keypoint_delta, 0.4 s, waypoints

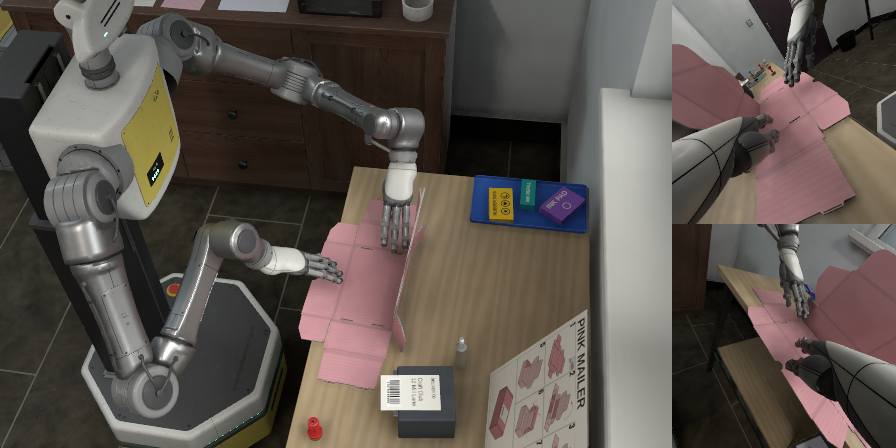R -199 1496 1113, -6 100 -1, 97 6 25, 47, tips 28 96 110, 29 155 105, 6 163 113, -19 157 105. L 43 1513 1308, 0 100 -6, 14 6 99, 40, tips 30 -104 101, 29 -155 105, 5 -165 110, -19 -156 106. Base. Camera 2259, -5 76 65, 100 6 0

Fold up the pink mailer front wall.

R420528508557512516544485506t502508491i500500500m499503498r500500500 L485507446502501503502500494t500500500i501500500m500501501r500500500 B500500500
